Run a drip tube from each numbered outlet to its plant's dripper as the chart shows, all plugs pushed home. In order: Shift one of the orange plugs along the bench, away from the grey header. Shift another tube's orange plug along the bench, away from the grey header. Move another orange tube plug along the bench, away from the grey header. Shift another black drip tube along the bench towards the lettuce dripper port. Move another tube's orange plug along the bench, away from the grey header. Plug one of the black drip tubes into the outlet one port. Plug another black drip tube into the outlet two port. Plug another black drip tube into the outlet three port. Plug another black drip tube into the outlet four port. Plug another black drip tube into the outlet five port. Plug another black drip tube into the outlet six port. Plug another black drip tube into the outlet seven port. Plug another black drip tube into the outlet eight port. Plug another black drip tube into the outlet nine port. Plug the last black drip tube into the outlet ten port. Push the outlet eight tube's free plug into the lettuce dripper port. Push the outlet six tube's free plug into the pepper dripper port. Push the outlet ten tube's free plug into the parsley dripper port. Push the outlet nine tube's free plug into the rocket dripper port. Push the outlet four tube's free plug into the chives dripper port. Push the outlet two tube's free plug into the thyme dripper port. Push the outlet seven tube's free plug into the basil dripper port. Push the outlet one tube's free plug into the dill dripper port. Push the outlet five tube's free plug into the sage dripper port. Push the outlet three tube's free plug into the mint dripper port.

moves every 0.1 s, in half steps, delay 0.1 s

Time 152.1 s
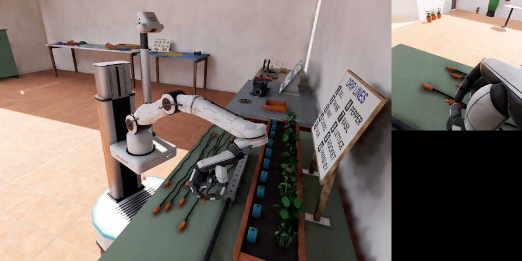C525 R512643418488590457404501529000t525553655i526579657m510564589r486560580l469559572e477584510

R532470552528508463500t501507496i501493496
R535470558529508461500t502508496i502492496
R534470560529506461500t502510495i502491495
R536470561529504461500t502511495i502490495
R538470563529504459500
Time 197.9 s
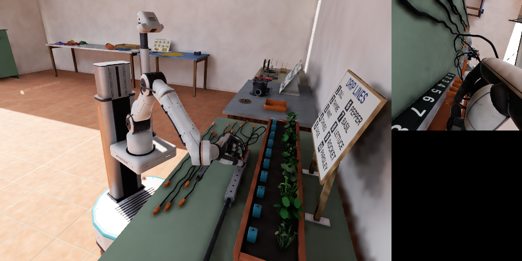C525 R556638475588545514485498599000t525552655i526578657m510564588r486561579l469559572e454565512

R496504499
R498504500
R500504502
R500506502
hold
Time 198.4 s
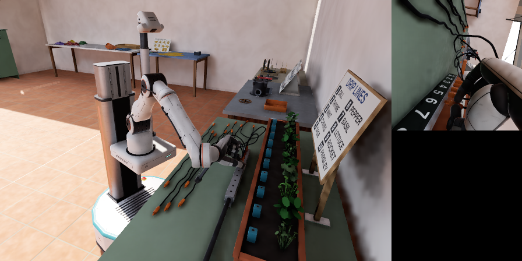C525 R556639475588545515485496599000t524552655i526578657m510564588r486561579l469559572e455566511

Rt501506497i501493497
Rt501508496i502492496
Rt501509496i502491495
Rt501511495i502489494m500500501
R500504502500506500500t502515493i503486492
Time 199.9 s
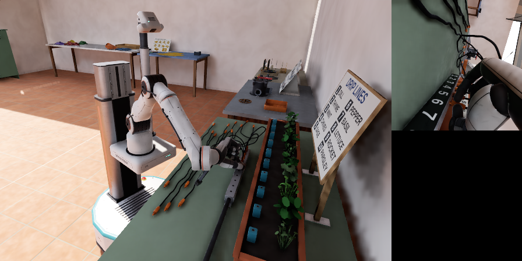C525 R557642474588545513488496599000t521554654i527579657m510564589r486561579l469559572e455567510

R498514498500484502500
R498510500500488502500
R498506502500500500500
hold
hold
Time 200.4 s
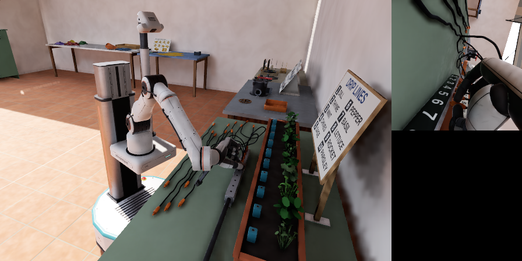C525 R556642474588545515485496599000t521554654i527579657m510564589r486561579l469559572e456567510

R498502502i502484491
R498498502t505510495i501489493m500499503r500499502l501499502
R500490502498500500500t504501498i500499497m499499508r500498505l501497507
R502482502496500499500t504496500i500506499m499498512r500497511l501498508
R504476503496500499500t503495501i499507500m500499507r500498507l501498510
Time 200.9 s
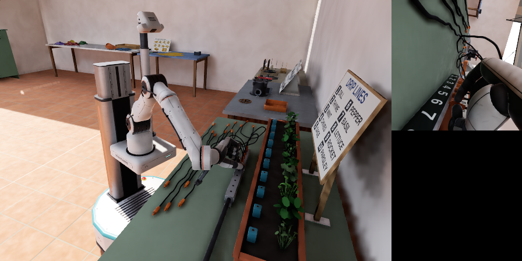C525 R556641475588545515485497599000t523552654i526579656m509562595r486559583l469557576e455567510

R504476501496500499500t501495501i499507501m500500503
R502478500496500501500i499502501m500500503r500500503l500499504
R502480502t500499500r500500504
R500486502t499500500i500499500m500500503r500500504
Rm500501503r500500504
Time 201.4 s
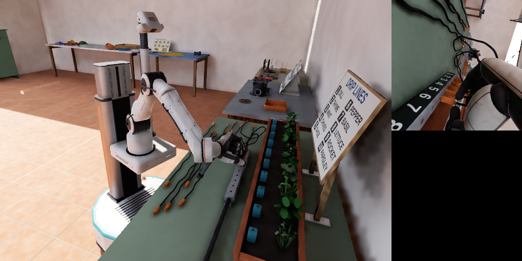C525 R557635475588546514485500599005t525547655i525586657m509561603r486557592l469556585e454564513

Rr500500502
Rt500501500
Rr500500499
Rt500504500i500496500
Rt500504500i500494500
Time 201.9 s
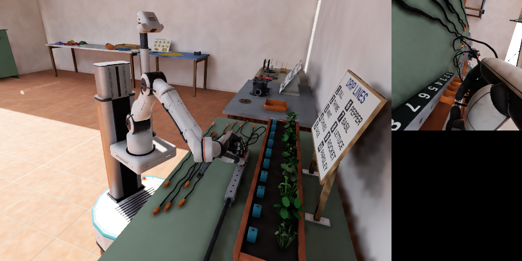C525 R557635475588546514485499599004t524548655i525586657m509562605r486557594l469556585e454564513

Rt500504500i501494500
Rt500503500i501494499
Rt500503500i501494499
Rt500503500i500495500
Rt500504500i500499500
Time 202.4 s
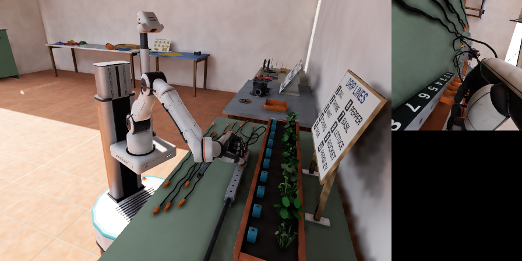C525 R557635475588546514485499599000t524554655i526577657m509562605r486557594l469556585e454564513

Rt500505500i500501500
Rt500502499i500497499
Rt501503497i501493497m500500498r500500498l501500498
Rm500499495r500500496l501501496
Rr500500496
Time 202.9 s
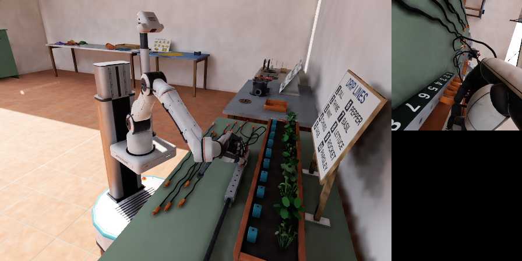C525 R557635475588546514485499599000t524555655i526577657m509562604r486557593l470556583e454564513

Rt500505498m500500495r500500496l501501496
Ri501494497m500500495r500500496l500501497
Rt500507497r500500496l500501497
Rt501507497m500500496r500501496l500501497
Ri502493496m500501496r500501497l500501497
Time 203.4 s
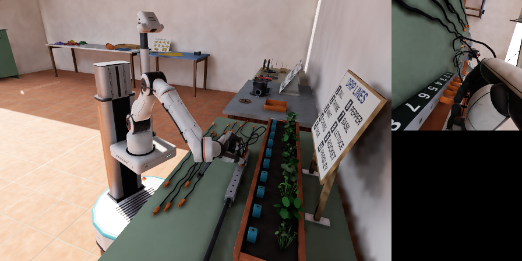C525 R557635475588546514485499599000t524554655i526576657m509562596r486557586l470557578e454564513

Rt501508496i502492496r499501497l500501497
Rt501509496m500501498r499501498
Ri501491495r499502498
Rt501510495
R500502502498504500500i501490495r500501500l501499501
R497506504498512500500t501511494i502490494
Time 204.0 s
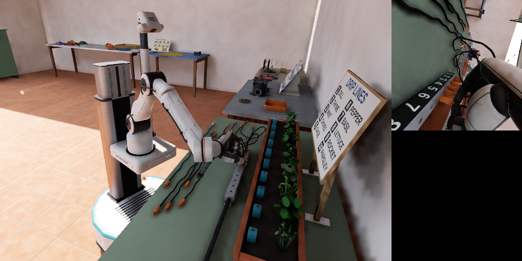C525 R557635474588546513485500599000t524555655i526576657m509563592r485559582l469559574e454564513

R497510504500506500500i502489494l501500500
R496512499500486500500t502512494r500501499
R497514495502474500500t502513494i502488494
R497514495502470500500i503487493m500500499
R498514498500484500500t503514493r500500499l500500499
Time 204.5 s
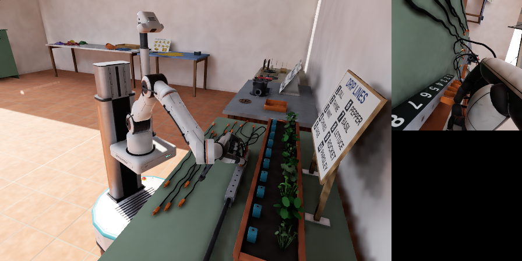C525 R557636475587545520477500597000t523555655i526576657m510563592r486560582l470558574e456566511

R502516502500510502500i503486492r500501498
R501512504500526502500t502515492i500485491m500501499
R499512504500532500500
R496514501498518500500m500501498r499500499l500501499
R491516496498492502500
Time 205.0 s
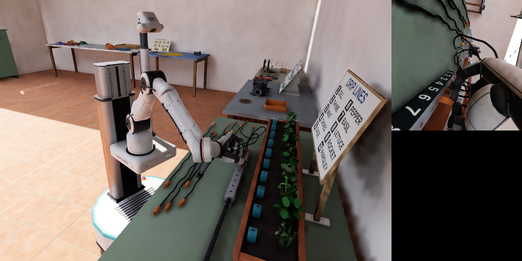C525 R558636476589545509490499600000t524557653i537574658m509564591r486561581l469559573e454564514

R491512492498482502500
R491508492500494502500
R493506494
R493506494498502502500
hold
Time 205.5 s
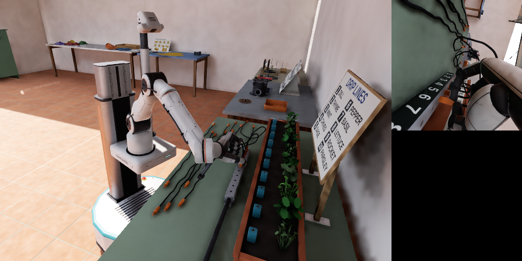C525 R558636476588545514485499599000t524557653i537574658m510564589r485561580l469559573e455565512

hold
hold
hold
R491506494
hold
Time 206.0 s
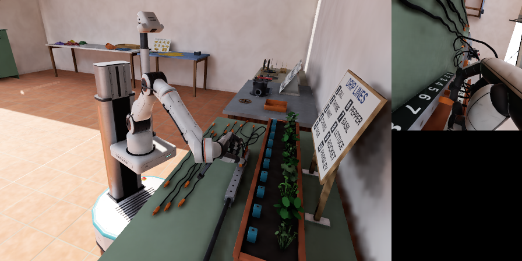C525 R558636476588545514485499599000t524557653i537575658m510564589r485561580l469559573e455565513

hold
hold
hold
hold
hold
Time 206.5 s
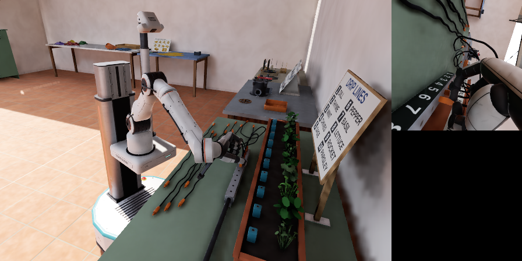C525 R558636476588545514485499599000t524557653i537575658m510564589r485561580l469559573e455565513

hold
Ri492487491r500501499
Rt502510495i492489491m500499501r500500501l501499501
Rt502501499i493497495m499498507r501497504l502497504
Rt503492502i497506498m499498512r501495508l501498506
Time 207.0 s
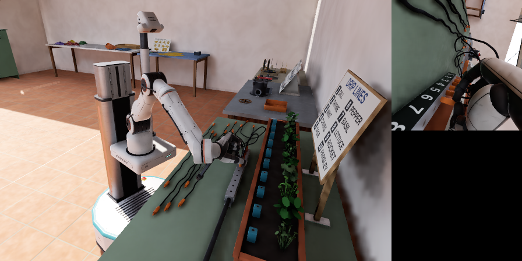C525 R557637475588546514485499599000t521559652i528576658m510564590r485561581l469559573e455565512

Rt504490502i499510499m499502511r500498507l501498509
Rt503491502i498509500m500500504r500499507l500499507
Rm500500503l501499506
Rt500498500i499501500m500500502r500500503l500500502
Rm500500503r500500504l500500501
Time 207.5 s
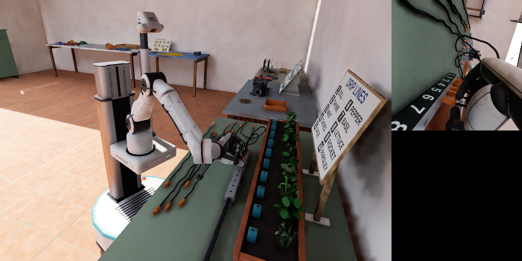C525 R557637475588546514485500599007t525547655i525587657m509563602r486557591l470556584e455565512

R488494500t499501500m500500503r500501504
R468488497
R454476495t500501500i500499500m500499502r500500501
R455462493r500500499
R458456487496494507500
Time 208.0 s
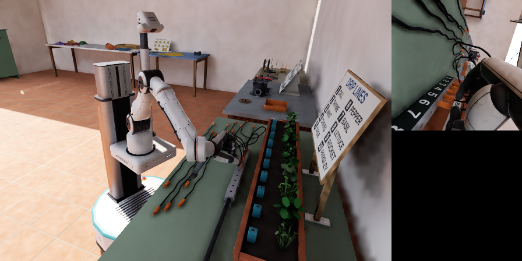C525 R550634474588545513485500599005t524548655i525586657m509562605r486557595l469556584e451562514

R457462479490484518500
R459474473485476525500
R461488470482474529500
R465496470479474530500
R465500470475472532500
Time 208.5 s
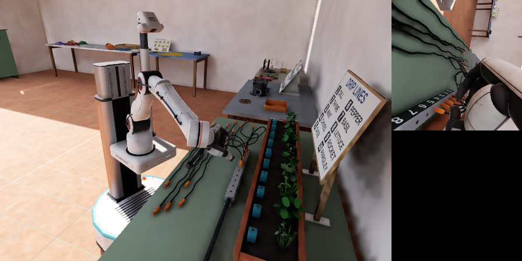C525 R538627467575563520468508594005t524548655i525586657m509561606r486557594l469556584e451563512

R463500470474474529500
R461500470474476529500
R461502470471476531500
R462506468471476531500
R458508467471478531500
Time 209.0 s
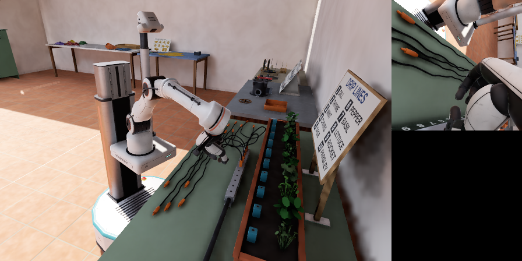C525 R527629458551585516443519580005t524548655i525586657m509561606r486557594l469556584e457568509

R456510466473480533500
R457514469472482535500
R457516469472482535500
R456518468472482537500
R458520467473484539500
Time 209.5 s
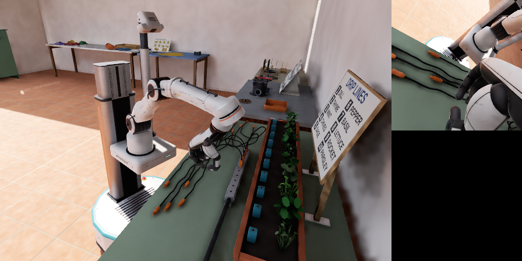C525 R514633448522598499425518563005t524548655i525586657m509561606r486557594l469556584e462570511

R460522467473484539500
R457524469472484537500
R457522471472484537500
R459522471472482537500
R463526472473482533500
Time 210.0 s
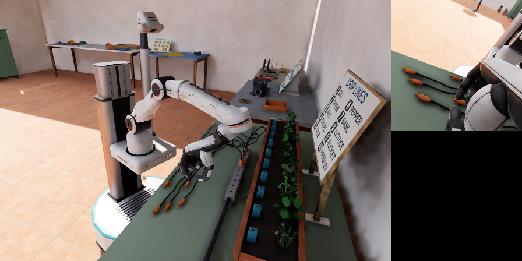C525 R501639438491597476412504548005t524548655i525586657m509561606r486557594l469556584e466570515

R465528472474484529500
R472534478479488520500
R484540487490494510500
R493530494
hold
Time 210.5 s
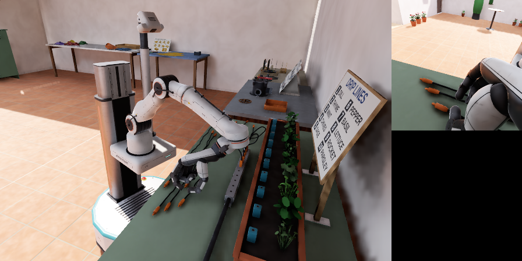C525 R493648431477588459408494539005t524548655i525586657m509561606r486557594l469556584e468569517

hold
R498500498
R495506487500504498500
R489512475500508498500
R488514471500508500500
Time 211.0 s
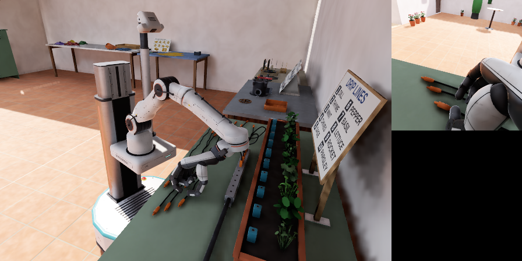C525 R493650429477588459409495541005t524548655i525586657m509561606r486557594l469556584e468570516

R487514473498508500500
R492514480498506500500
R496514491
R498512498
R498512502
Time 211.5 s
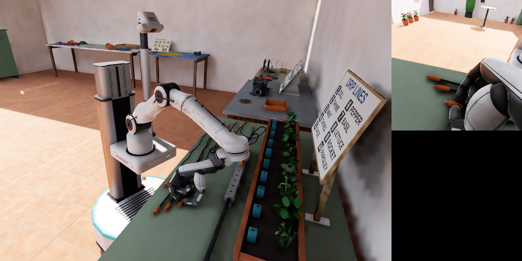C525 R491654424474588461411495546005t524548655i525586657m509561606r486557594l469556584e470576510

hold
hold
hold
R498504502t499503501i501495500
hold
Rt499503501i500495500
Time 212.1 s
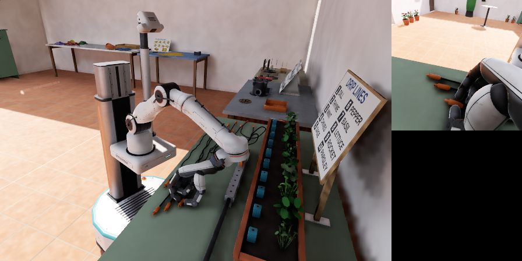C525 R491655424475588460411495545002t526549654i526584657m509561606r486557594l469556584e470576510

Rt499503501i500495500
Ri500495500
Rt499499500i500499499
Rt499502498i501496497m500501499r500500498l501500499
Rt499506496i501492495m500500496r500500496l501501496
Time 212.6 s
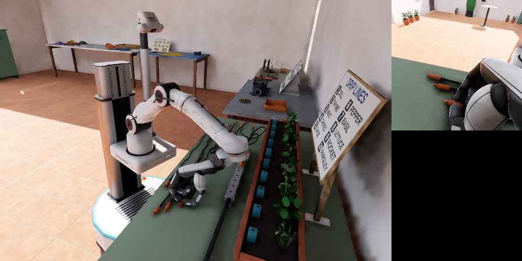C525 R491655424475588460411495545000t526551654i526580657m509561605r486557594l469556584e470576510

Rt500510496i502490495m500499495r500500496
Rm500500495r500500496l501501496
R498498502t500510496m500500495r500500496l501501497
R498492502i501491496m500500495r500500496l501501497
R498482502m500500496r500501496l500501497
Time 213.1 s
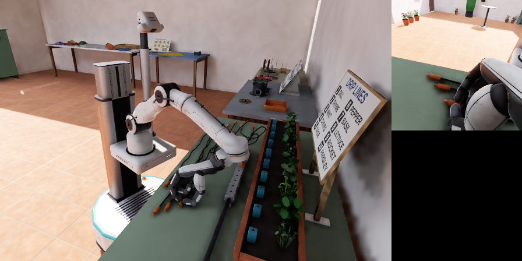C525 R491655424475588460411495546000t525552654i527578656m509562598r486557588l470557579e470576510

R498470502t501507497i501494497m500500496r500501496l500501497
R500466502t500504499i500497499m500500496r499501496l500501497
R500466500m500500496r499501496l500501497
R500468500t500504498m500501496r499501497l500501497
R498474500t501506498i501495498r500502498
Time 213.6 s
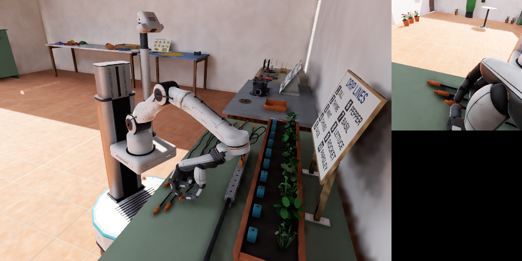C525 R491647424475588460411495545000t525552654i526578657m509561592r486558582l469559574e469574511

R498484502m500502498r500502498l500500499
hold
R498498502r499502499
hold
hold
R498514500
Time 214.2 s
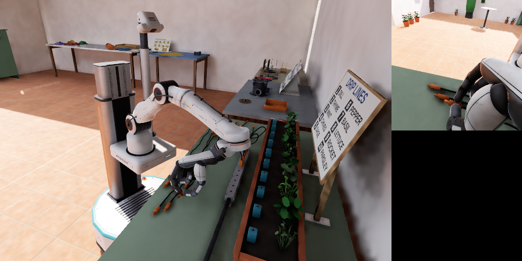C525 R491645424475588460411495545000t525552655i526578657m509564589r485561579l469559572e468574512

R498530500
R498538502
R500534502t501506497
R500526502t501507496i501493497
R500522502500500498500t501506497i501495498
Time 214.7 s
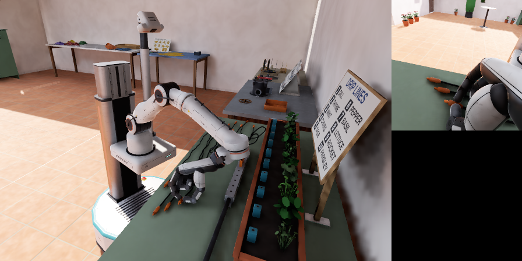C525 R491653424474588460411495546000t525552655i526578657m509564589r485561580l469559572e469576511

R498512502t501505497
hold
Rt501507497i501494497
Rt501508497i501493497
Rt501506497i501495497
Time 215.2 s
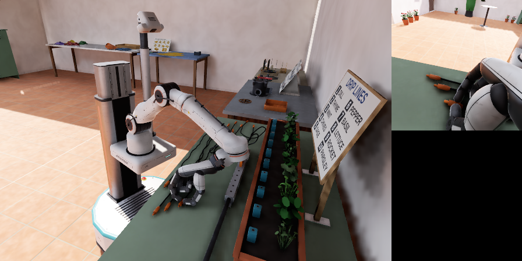C525 R491655424475588460411495546000t525552654i526578657m509564589r485561580l469559572e470576510

Rt500502499i500498499
Rt500499500i500501500
Rt500498500
Rt500497500i500502500
Rt500497500i500503500
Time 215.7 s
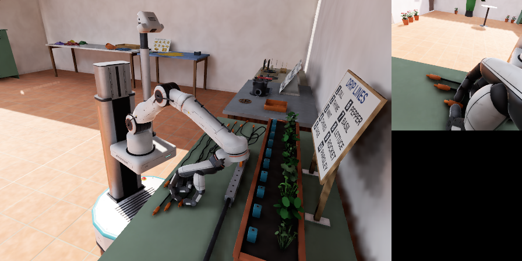C525 R490655424475588460411495546000t525551654i526579657m509564589r485561580l469559572e470576510

Rt500495500i500505500
Rt500495500
Rt499495501
Rt499496501
R500498502
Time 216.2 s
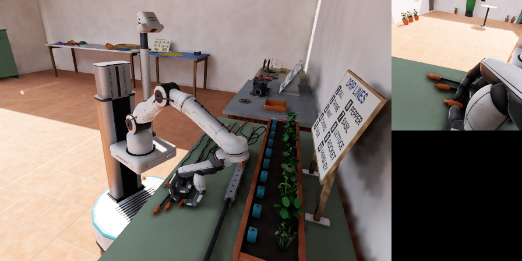C525 R490655424475588460411495546006t526546653i526584657m509564589r485561580l469559572e470576510

R500490502
R501480504t499498501
R507476516t499502501i499501500m500499505r500498503l501498503
R513478527t500504500m500499508r501497505l500499505
R515482534t500504500m500499508r500497509l501497508
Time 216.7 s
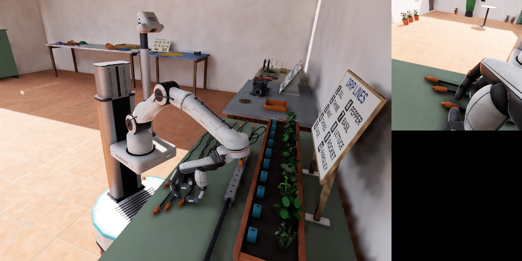C525 R492651427475588460411495546007t525546655i525585657m509563593r486559582l469558575e469574513

R514486531t500502500m500500509r500500506
R508492520m500499507r500499504l500500504
Rm500499505r500500503l501500502
Rm499500503r500500503l501499503
Rm499501503r500500503l501499503
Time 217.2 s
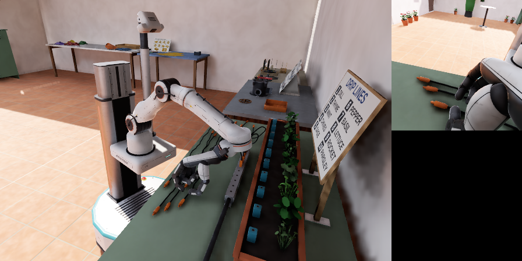C525 R494649431475588460411495546004t525548655i525586657m509561603r486558590l469556582e470572515

R498500498r500500503
R493504486r500499502
R485508474500498500500
R480512469
R481514472500498500500
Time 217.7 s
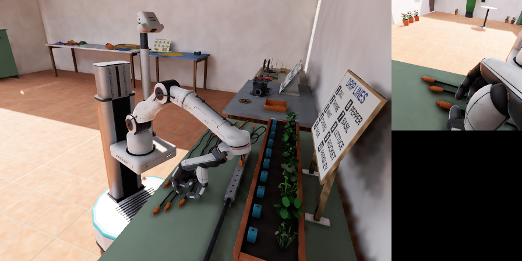C525 R493651427475588460411495545005t525548655i525586657m509562605r486557593l470556584e470573513

R488514479
R494512491500498500500
R496514497
R498514502
R500508502
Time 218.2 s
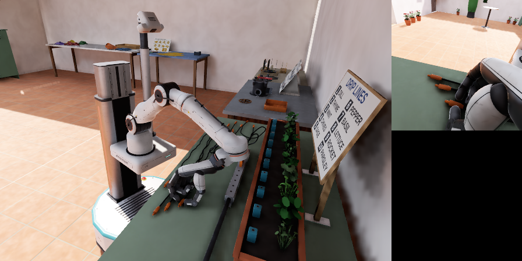C525 R490655423475588460410495544004t525548654i525586657m509562605r486557593l470556584e469576511

hold
R498504502t498499501
hold
Rt498501501i500497500
Rt498503501i500495500
Rt499504501i501495500
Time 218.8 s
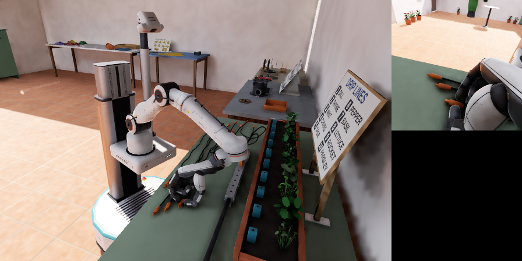C525 R491655423476588460410495544004t526549654i525586657m509562605r486557593l470556584e469575511

Ri501494499
Rt499503500i501494499
Rt499498500i500499499
Rt499502499i500497498m500500498r500500499l501500499
Rt500506497i501493496m500500495r500500496l501500496
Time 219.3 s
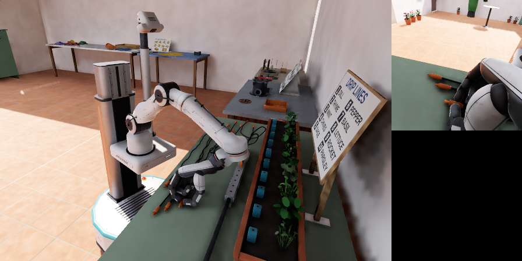C525 R491655423476588460410495544000t526552654i526580657m508562605r486557593l470556584e469575511

Rt500510496i502490495
R498496502t500509496i501492496m500500495r500500496l501501496
R498488502t500510496i501491496m500500496r500500496l501501496
R498476502t500509497i501492497m500500496r500501496
R500468502t500505498i501495498m500500496r500501496l500501497
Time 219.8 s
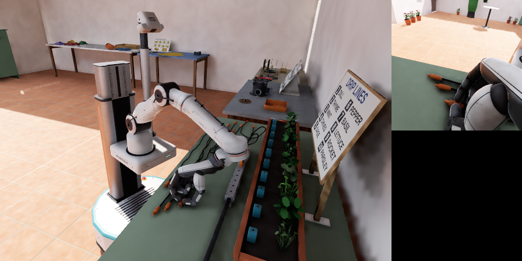C525 R490654423475588460410495544000t525552654i526578656m509562599r486557588l470557579e469575511

R500464502t500504498i501497498m500500496r500501496l500501497
R498464500m500500496r500501496l500501497
R498470500m500500496r499501496l500501497
R498480502t500505498i500496499m500501496r499501497
Rr499502498l500501498
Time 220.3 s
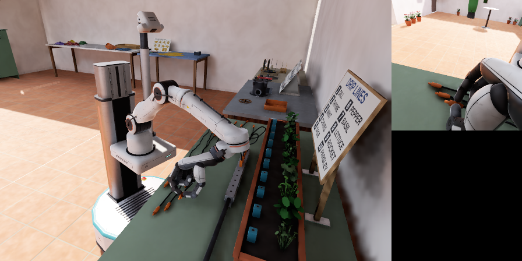C525 R490646424476588460410495544000t525552654i527579656m509562592r486558582l470558574e468573512

Rm500501498
R500498500i501495498r500502499
Rr500502499
hold
hold
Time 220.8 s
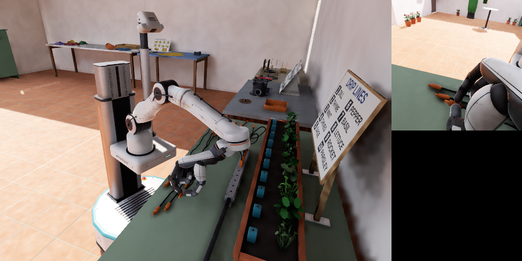C525 R491644424475588460410495544000t525552654i526578657m509564589r486561580l469559572e468573512

R507492508504504493500
R518486514510508484500
R527478520517512475500t501506497
R534474523521514470500
R537470526522514464500t501507497i501494497
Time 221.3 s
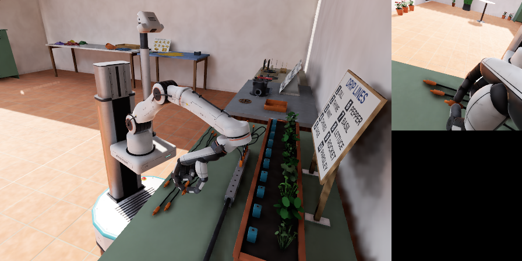C525 R495642427483593468413501549000t525552654i526578657m509564589r486561579l469559572e468574511

R539470529522512462500t501508496i501493496
R539468530521512459500t501510496i501492496
R541468531519512459500t501511495i502491495
R542466533521510457500t501512494i502490494
R544470534523510458500
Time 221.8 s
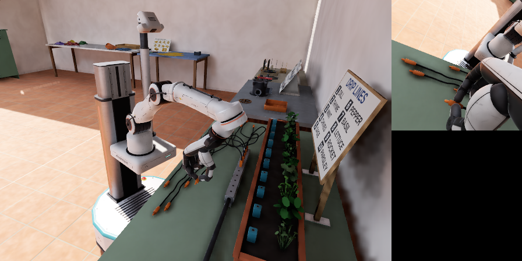C525 R508634435514598487423519561000t525553655i526578657m509564589r486561579l469559572e464573508

R546472534525510458500
R548472536525512460500
R550474537526512463500
R552476537530512463500
R550482535532514466500
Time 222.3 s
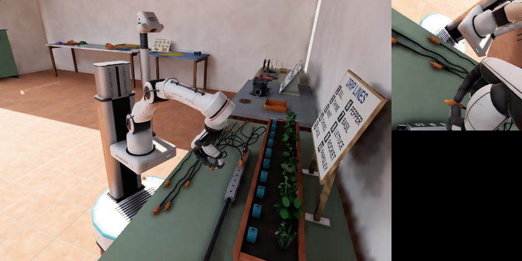C525 R523627446547588505439529574000t525553654i526579657m509564589r486561579l469559572e459571507

R548484534533516468500
R544488534535518470500
R544490534537518471500
R543492531535520470500
R541492531532520472500
